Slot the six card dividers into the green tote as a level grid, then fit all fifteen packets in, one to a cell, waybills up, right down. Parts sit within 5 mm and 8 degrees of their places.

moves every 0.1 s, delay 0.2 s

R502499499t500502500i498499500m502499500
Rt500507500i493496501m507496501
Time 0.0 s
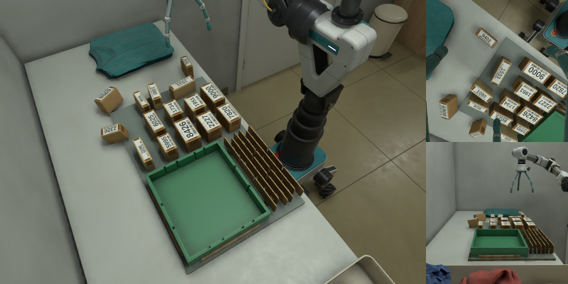C555 R471646480500600500557500418175t500404700i583548700m417548700e509594558

Rt500525505i477487506m523487506
Rt500529506i475486506m525486506
R501498500t500529505i475485505m525485505
Rt500529502i475485502m525485502
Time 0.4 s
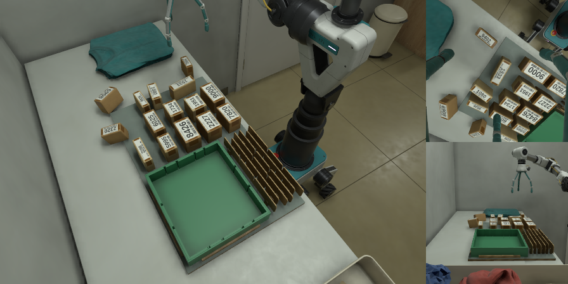C555 R471646480500600500557500418146t500421703i569540703m431540703e509594558

Rt500529500i475485500m525485500
Rt500529498i475486499m525486499
Rt500527496i476487497m524487497
Rt500521495i482490496m518490496
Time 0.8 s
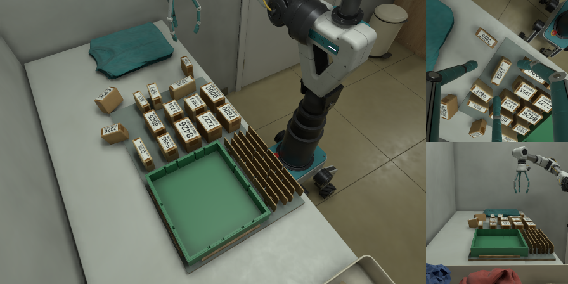C555 R471646480500600500557500418061t500464705i533519706m467519706e509594558

Rt500514495i487493495m513493495
Ri493496496m507496496
hold
Ri498499499m502499499
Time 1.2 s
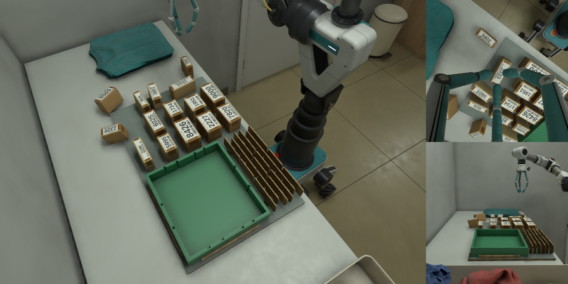C555 R471646480500600500557500418019t500486700i514508701m486508701e509594558

hold
hold
hold
R503498499
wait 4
B500504499
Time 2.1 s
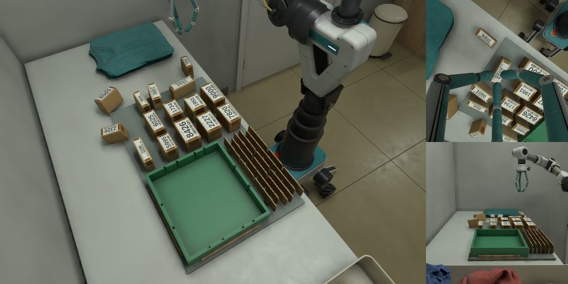C555 R471646480500600500557500418014t500487699i511507700m489507700e509594558

B501515497
R503498498 B503530493
B505544490
B506554488
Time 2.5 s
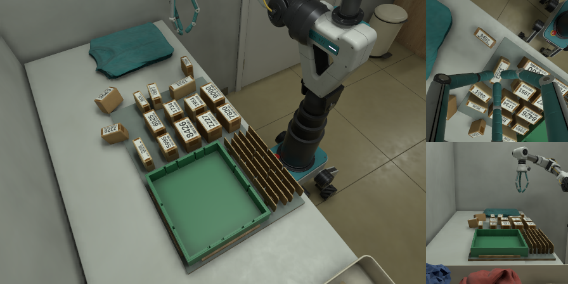C555 R473647479501600499557499418014t500487699i511507700m489507700e510594556

B506560487
B506561486
B506558486
B506551488
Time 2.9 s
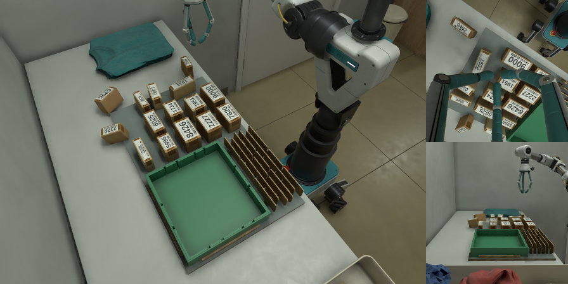C555 R486646461500600500554500416014t500487699i511507700m489507700e524592539

B505540491
B503527494
B501513497
hold
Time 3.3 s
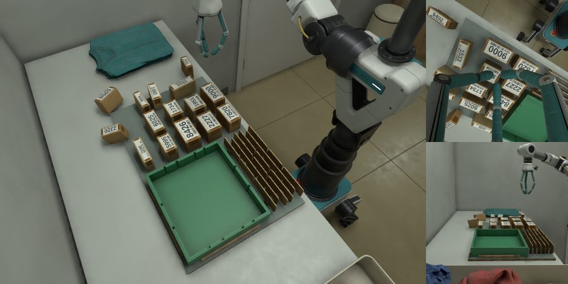C555 R496646446500600500551500414014t500487699i511507700m489507700e537594524

hold
hold
hold
hold
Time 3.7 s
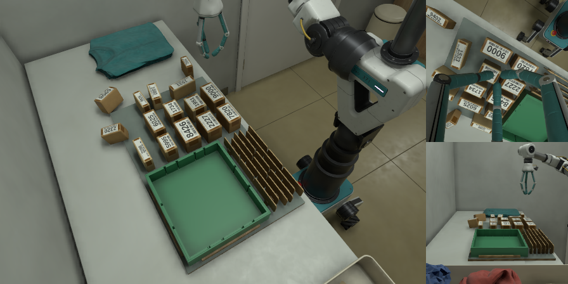C555 R496646447500600500551499414014t500487699i511507700m489507700e539596522

hold
hold
hold
hold
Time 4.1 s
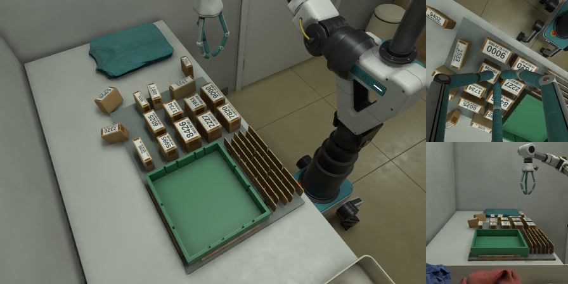C555 R496646446500600500551500414014t500487699i511507700m489507700e539594521

hold
hold
R501500500499500500500
R501501501
R501503502497500499500e500514506
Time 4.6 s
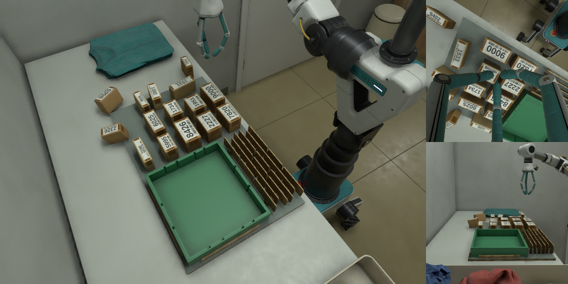C555 R496646446500600500551500414014t500487699i511507700m489507700e539594521

R501505502496499499500e501517508
R501507502494499498500e501522510
R501510502493498498500e500527510
R500511500492497497500e499531511
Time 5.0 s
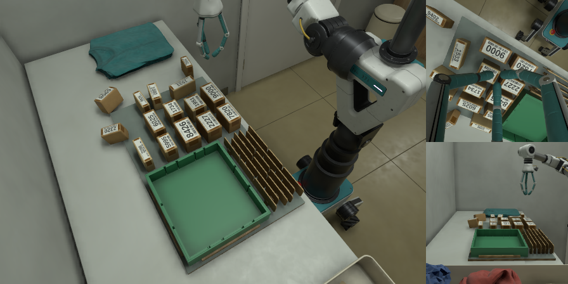C555 R496647447501600497551496414014t500487699i511507700m489507700e540598524

R500514498491496497500e497536510
R500515495490495497500e495540509
R501517491489494497500e493544507
R501518486488493497500e490548504
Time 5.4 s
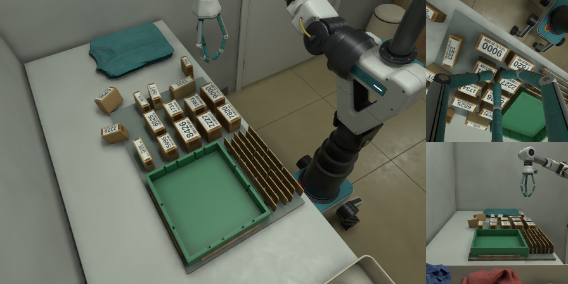C555 R496651447504599489553488416014t500487699i511507700m489507700e540605526

R501519480488491497500e486550500
R502519473488488497500e481550494
R503518466488486497500
R504516459487484497500e474545484
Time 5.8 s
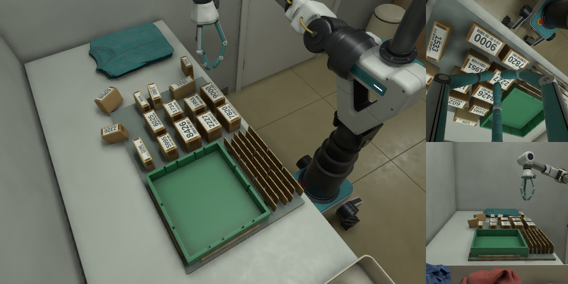C555 R497658442510596475559474424014t500487699i511507700m489507700e536623527

R504514452487483498500e472538478
R507510447488481499500e472528476
R510507442489479501500e467525468
R514504439490477502500e464521462
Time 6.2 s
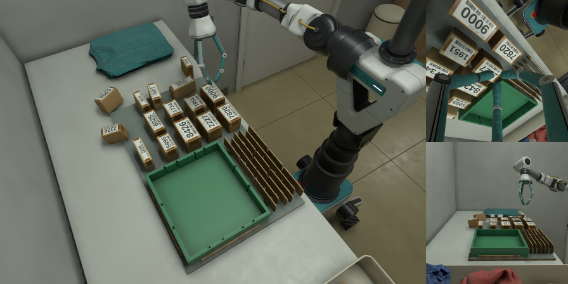C555 R498663431518592466569464437014t500487699i511507700m489507700e528635522

R516501436491475503500e463516458
R520497436493474504500e462508454
R523495436494473506500e463501451
R526492437496473507500e464493449
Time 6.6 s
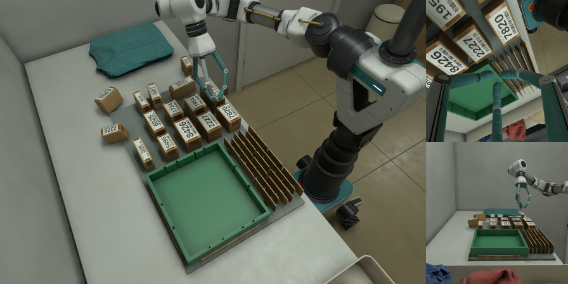C555 R502665412526588461582458460014t500487699i511507700m489507700e516643510

R528491440497473509500e466486446
R530490444499474510500e469479446
R530491449501474511500e473473447
R530491454502475512500e478467449
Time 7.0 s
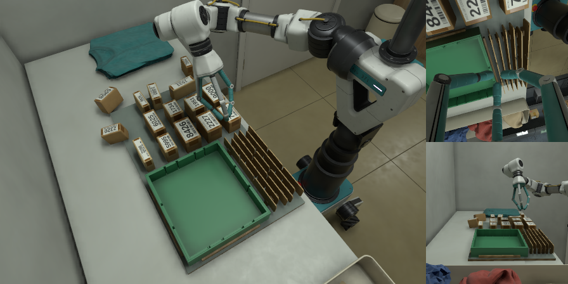C555 R510663392531588465592463489014t500487699i511507700m489507700e504642492

R530492459504476513500e482463451
R528493464505478513500e487459454
R525495469506480513500e491458457
R522496474506482513500e495459461
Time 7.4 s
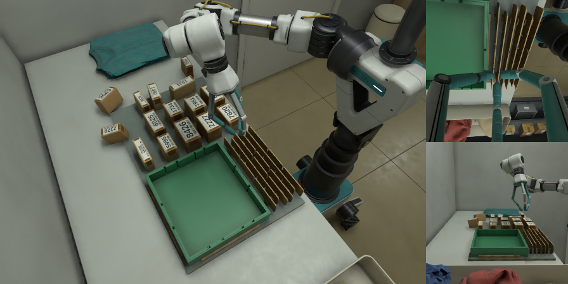C555 R519661377528593476596475515014t500487699i511507700m489507700e496632474

R519497479506484513500e498461465
R516498482506485513500e501462468
R513498486506487512500e503465473
R511498489506489511500e505467475
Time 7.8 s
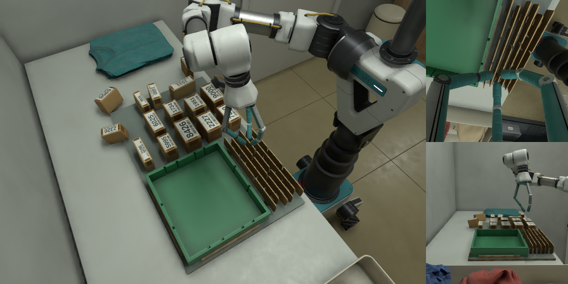C555 R526660369519597487593487534014t500487699i511507700m489507700e493619459

R508498491506491510500e506470479
R506499493505493508500e506474484
R505499495504494507500e505480488
R504500497503496505500e503487493
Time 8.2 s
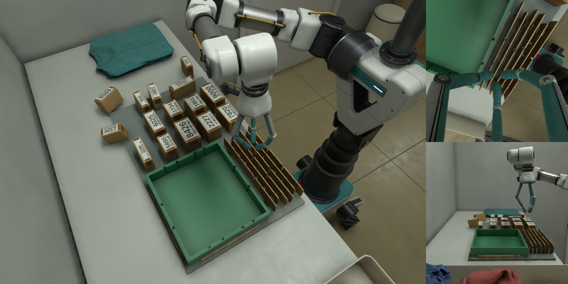C555 R528660365506600496588496547014t500487699i511507700m489507700e496605448

R502499498502497503500e502493496
hold
hold
hold
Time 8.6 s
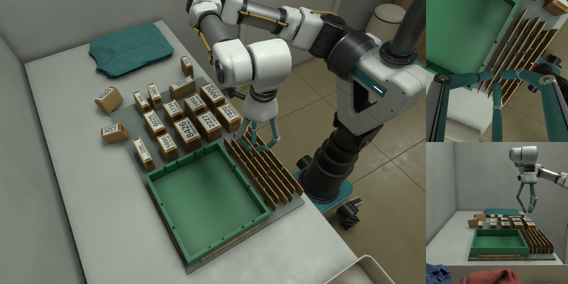C555 R529661364501600500586499551014t500487699i511507700m489507700e497601446

R501508500
R502518501500500501500
R501536503
R501550503
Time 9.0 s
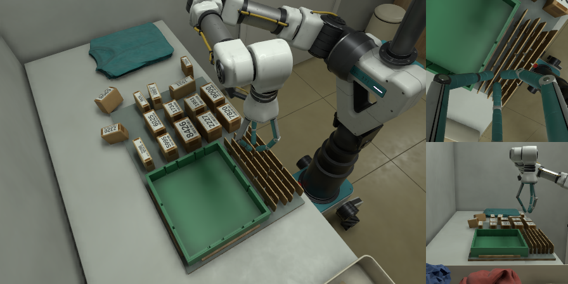C555 R529661364501600500586500551014t500487699i511507700m489507700e497601446

R501560504
R502562504
R502553504e495525505
R503540503
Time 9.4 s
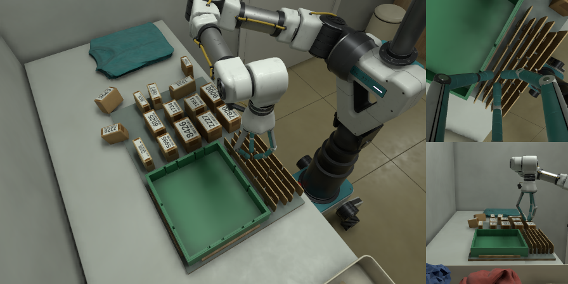C555 R528675365500600500586500551014t500487699i511507700m489507700e495608447

R502524501
hold
hold
hold
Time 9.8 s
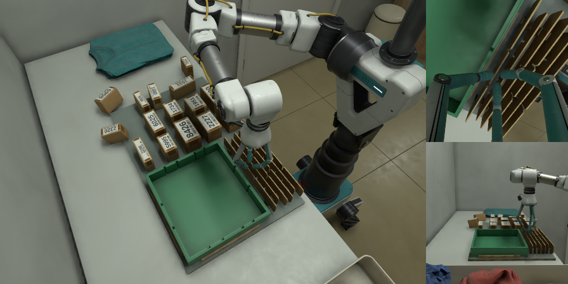C555 R529690366500600500586500551014t500487699i511507700m489507700e493615447

hold
R501505500
R501510500
R502514500
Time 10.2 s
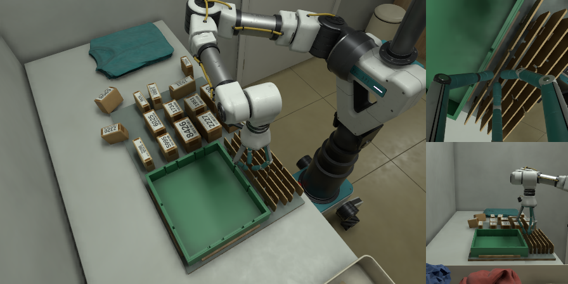C555 R529691366500600500586500551014t500487699i511507700m489507700e493615447

R501514500
R502510500
hold
hold
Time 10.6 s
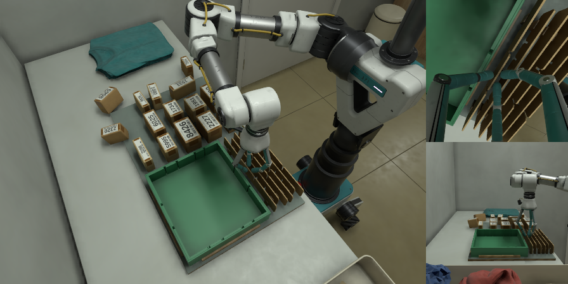C555 R529695366500600500586500551014t500487699i511507700m489507700e493617447

hold
hold
Rt500504501i495497500m505497500
hold
Rt500504500i495497500
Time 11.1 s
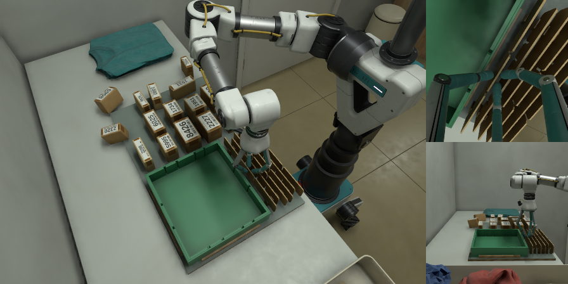C555 R529696367500600500586500551014t500487699i511507700m489507700e493618447

Rt500506500i495497500m505497500
Rt500501500i495497500m505497500
Rt500505498i494496497m506496497
Rt500513494i485490492m515490492
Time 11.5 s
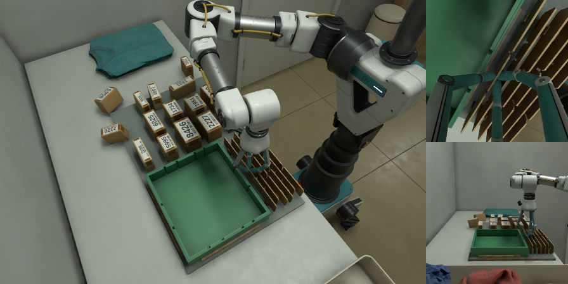C555 R529696367500600500586500551004t500491700i507504700m493504700e493618447

Rt500521491i477486487m523486487
R501495500t500521491i476485487m524486487
R501487500t500521491i476485487m524485487
R501472499t500520492
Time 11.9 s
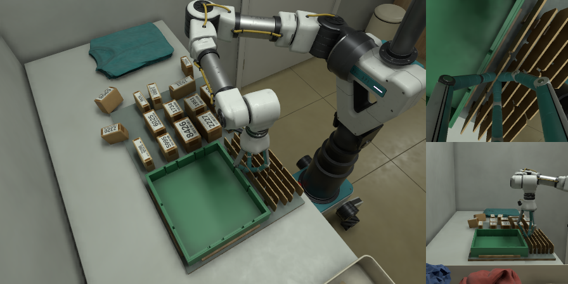C555 R529696366500600500586500551000t500492699i504503699m496503699e493618447

R502456499
R502449499
R501452499
R496465497501490500500
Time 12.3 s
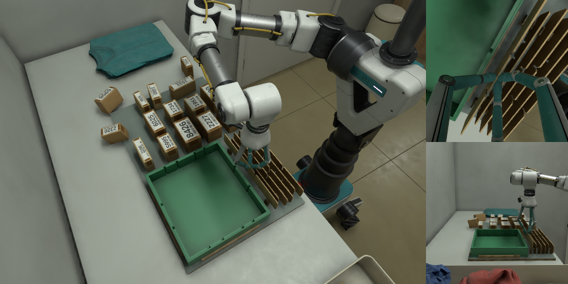C555 R529690366500600500586500551000t500493699i504503699m496503699e493615447

R488480492501475500500e501495499
R478490486501458500500e499503497
R470496481500444500500e498509494
R465498478500436500500e498511490
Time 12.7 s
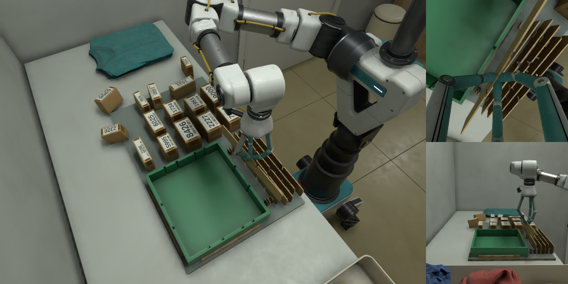C555 R527677366500600500581500559000t500493699i504503699m496503699e494610447

R463499477500431500500
R462499477500430501500
R462499477500429501500
R462499477500429501500
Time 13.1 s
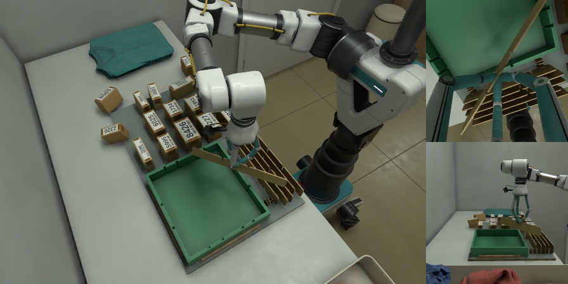C555 R517676359500600501529499596000t500493699i504503699m496503699e494612444

R462499477500428500500
R462499477500428500500
R462499477499428500500e501504482
R462499477499429500500
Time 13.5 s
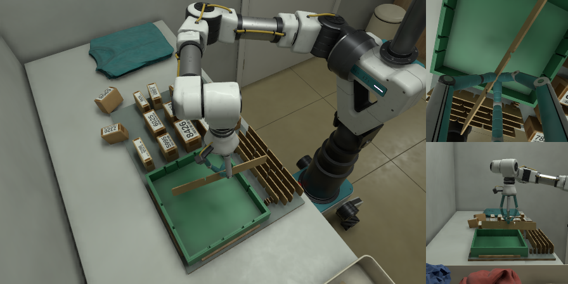C555 R504676352500600501453499588000t500493699i504503699m496503699e494615439

R462499477499429501500
R462499477500429501500
R462499477500429501500
R468505480500438501500
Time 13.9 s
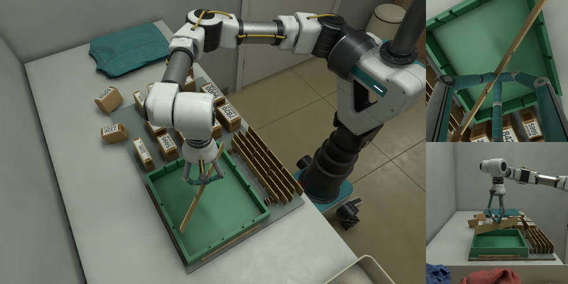C555 R492676344501600500404501529000t500493699i504503699m496503699e494616432

R476514485500453501500
R486521491500470501500
R493523496
R498518498
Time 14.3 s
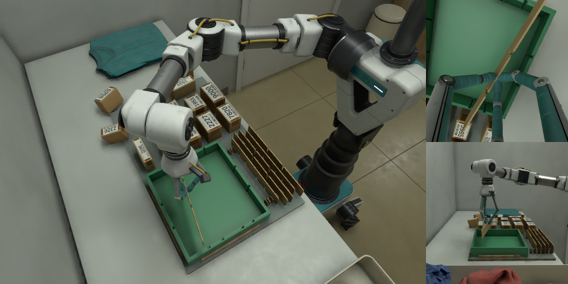C555 R480678338500600500408500461000t500493699i504503699m496503699e495618424

R500511499
hold
hold
R502499500
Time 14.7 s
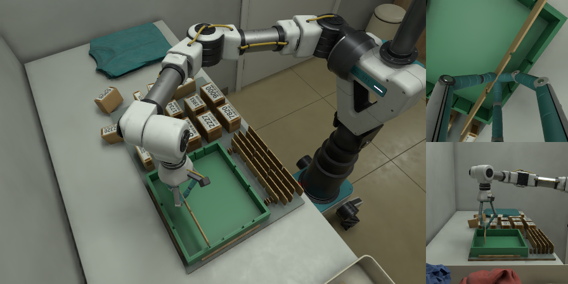C555 R478685336500600501414500449000t500493699i504503699m496503699e495621423

hold
hold
R502500500499500501500
R503502501498500501500
R502504501
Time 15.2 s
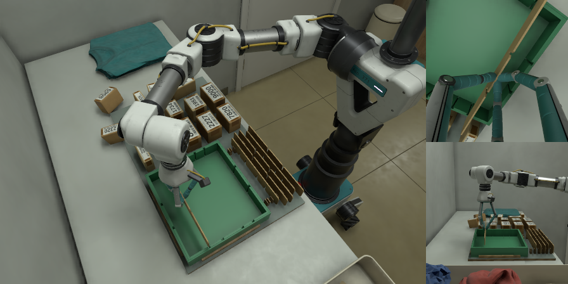C555 R478685336500600500414500449000t500493699i504503699m496503699e495621423

R502506501499500501500
R502507500
R502508500
R501507500
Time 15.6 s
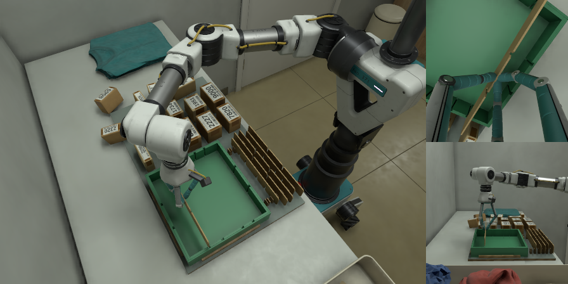C555 R478687337499600499414498449000t500493699i504503699m496503699e495622425

R501506500
hold
hold
hold
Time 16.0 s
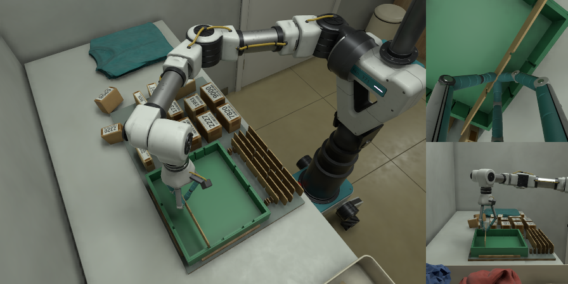C555 R478689337498600499414498449000t500493699i504503699m496503699e495623425

R501499500
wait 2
R500501501
R500503502
R500505502
R501506502
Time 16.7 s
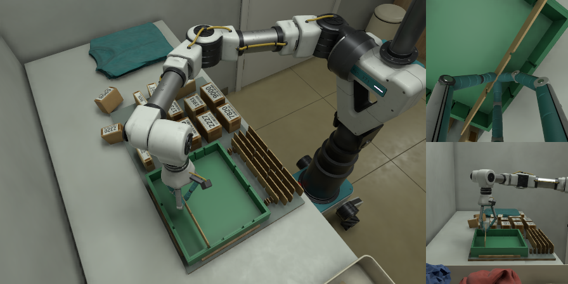C555 R478690337498600499414498449000t500493699i504503699m496503699e495624426

R502506499
R504507496
R504507496
R503506497
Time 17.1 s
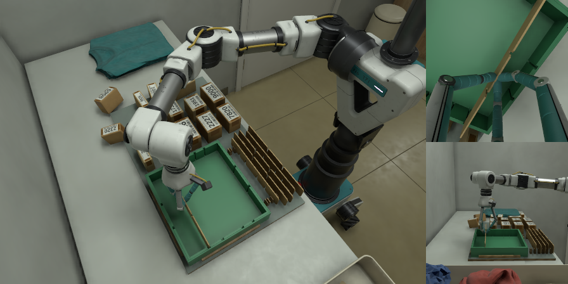C555 R479692337498600499414498449000t500493699i504503699m496503699e494625426

R501505501i476485487
R499505504
R499506505
R499506503
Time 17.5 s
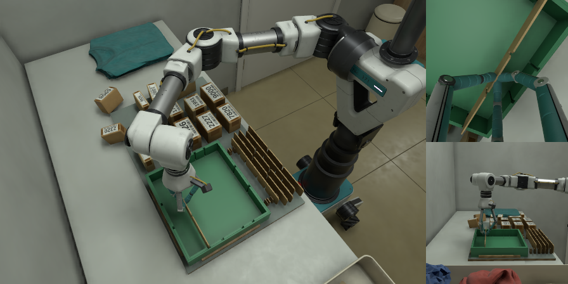C555 R478694337498600499414498449000t500493699i504503699m496503699e495626425

R502507499
R503507496
R504507495
R503506496
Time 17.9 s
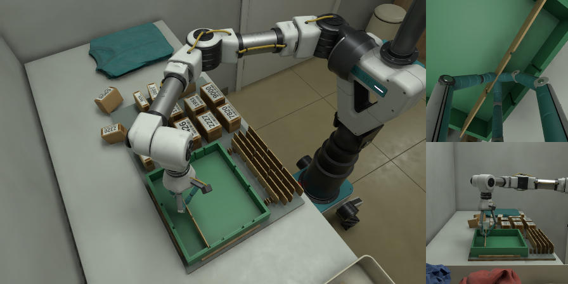C555 R478696337498600499414498449000t500493699i504503699m496503699e494627426

R502505499
R501505501
hold
hold
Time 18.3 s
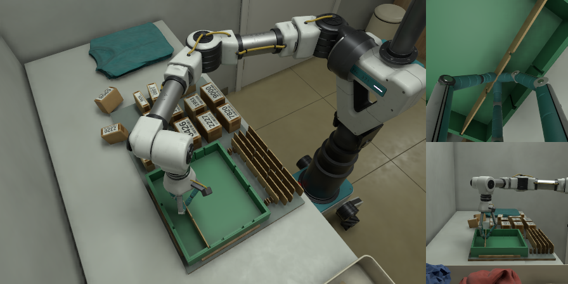C555 R478699337498600499414498449000t500493699i504503699m496503699e494628425

hold
Rt500515494i482489491m518489491
Rt500505498i494496497m506496497
R501499500t500499500i501500500m499500500
Rt500499500i501500500m499500500
Rt500498500i501501500m499501500
Rt500498500i502501500m498501500
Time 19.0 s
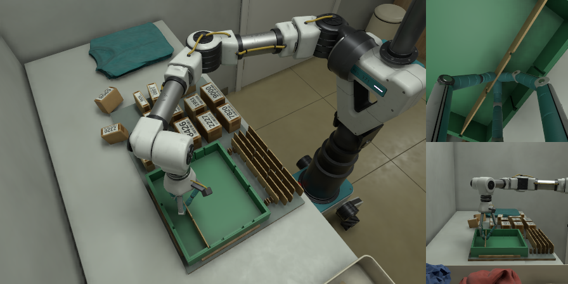C555 R478699337498600499414498449002t500491699i505504699m495504699e494629426

Rt500497500i503501500m497501500
hold
Ri504501500m497501500
Ri503501500m497501500
hold
R502497500
